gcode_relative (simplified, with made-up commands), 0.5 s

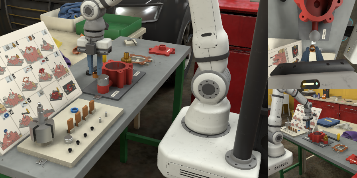R 467 33 90, 0 1 -100, -99 -15 -1, 20. Camera -95 989 558, 35 -83 -44, -92 -40 1

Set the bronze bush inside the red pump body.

G91 G1 X-4.8 Y-130.2 Z1.4 A0.0 B0.0 C0.0 S0.0
